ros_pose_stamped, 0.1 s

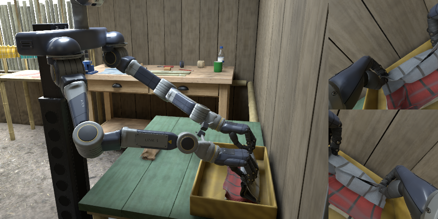R 732 -256 86, 48 11 -87, 87 6 49, 0, tips 14 39 124, 19 51 126, 4 52 125, -13 47 121, -28 49 109. L 736 -65 89, 49 -11 -87, -87 7 -49, 0, tips 15 -39 124, 22 -51 126, 5 -52 125, -12 -47 122, -28 -49 109. Base. Camera 681 -1103 580, -25 92 -30, 97 25 -2
right_pose: {position: {x: 0.7325, y: -0.2556, z: 0.0862}, orientation: {x: 0.654, y: 0.712, z: 0.212, w: 0.145}}
right_gripper: {position: 0.0000}
right_thumb: {thumb_x: 0.0137, thumb_y: 0.0389, thumb_z: 0.1245}
right_index: {index_x: 0.0195, index_y: 0.0509, index_z: 0.1257}
right_middle: {middle_x: 0.0045, middle_y: 0.0525, middle_z: 0.1246}
right_ring: {ring_x: -0.0127, ring_y: 0.0473, ring_z: 0.1213}
right_little: {little_x: -0.0275, little_y: 0.0492, little_z: 0.1091}
left_pose: {position: {x: 0.7365, y: -0.0650, z: 0.0891}, orientation: {x: -0.649, y: 0.716, z: -0.212, w: 0.147}}
left_gripper: {position: 0.0000}
left_thumb: {thumb_x: 0.0149, thumb_y: -0.0386, thumb_z: 0.1242}
left_index: {index_x: 0.0223, index_y: -0.0510, index_z: 0.1259}
left_middle: {middle_x: 0.0048, middle_y: -0.0522, middle_z: 0.1250}
left_ring: {ring_x: -0.0123, ring_y: -0.0472, ring_z: 0.1219}
left_little: {little_x: -0.0275, little_y: -0.0489, little_z: 0.1091}
base: {forward: 0.0000, left: 0.0000, turn_left: 0.000}

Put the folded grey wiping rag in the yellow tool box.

right_pose: {position: {x: 0.7281, y: -0.2554, z: 0.0788}, orientation: {x: 0.658, y: 0.714, z: 0.199, w: 0.131}}
right_thumb: {thumb_x: 0.0173, thumb_y: 0.0629, thumb_z: 0.1143}
right_index: {index_x: 0.0194, index_y: 0.0366, index_z: 0.1200}
right_middle: {middle_x: 0.0048, middle_y: 0.0485, middle_z: 0.1226}
right_ring: {ring_x: -0.0127, ring_y: 0.0472, ring_z: 0.1213}
left_pose: {position: {x: 0.7331, y: -0.0651, z: 0.0808}, orientation: {x: -0.653, y: 0.718, z: -0.199, w: 0.133}}
left_thumb: {thumb_x: 0.0177, thumb_y: -0.0610, thumb_z: 0.1148}
left_index: {index_x: 0.0197, index_y: -0.0368, index_z: 0.1197}
left_middle: {middle_x: 0.0049, middle_y: -0.0469, middle_z: 0.1225}
left_little: {little_x: -0.0279, little_y: -0.0493, little_z: 0.1093}
